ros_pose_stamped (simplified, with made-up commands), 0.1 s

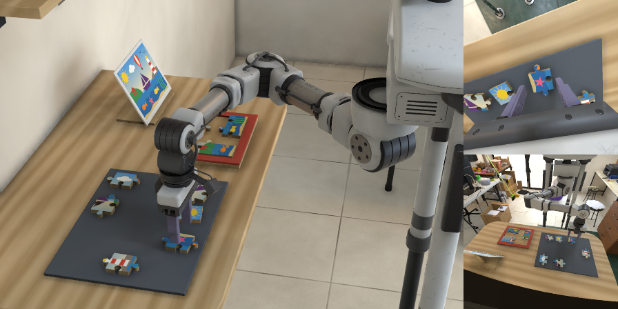R 637 93 56, 0 0 -100, 14 99 0, 59. Base. Camera 312 1278 1030, 15 -83 -54, -99 -17 -2
pose: {position: {x: 0.6366, y: 0.0928, z: 0.0559}, orientation: {x: -0.068, y: -0.998, z: -0.002, w: 0.003}}
gripper: {position: 0.0591}
base: {forward: 0.0000, left: 0.0000, turn_left: 0.000}

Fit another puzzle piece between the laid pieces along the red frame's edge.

pose: {position: {x: 0.6365, y: 0.0928, z: 0.0529}, orientation: {x: -0.067, y: -0.998, z: -0.006, w: 0.002}}
